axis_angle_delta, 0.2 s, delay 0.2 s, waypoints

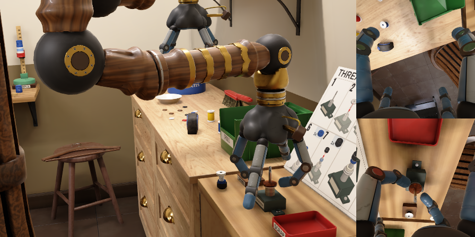R 444 -316 52, 0 0 -100, -44 90 0, 38, tips 0 -29 163, 146 0 158, 0 29 163, -146 0 158. L 586 131 259, 0 0 -100, 0 -100 0, 195, tips 0 110 179, 110 0 179, 0 -110 179, -110 0 179. Camera -255 -940 444, 57 78 -25, 80 -60 -4

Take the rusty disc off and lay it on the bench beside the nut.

right position: 0.1 0.1 0.1; rotation: 0.02 -1.00 -0.08 0.4; gripper: 2.5; thumb: 0.0 0.7 0.0; index: 0.0 0.0 0.0; middle: 0.0 -0.7 0.0; ring: 0.0 0.0 0.0
left rotation: -0.72 -0.69 0.06 0.1
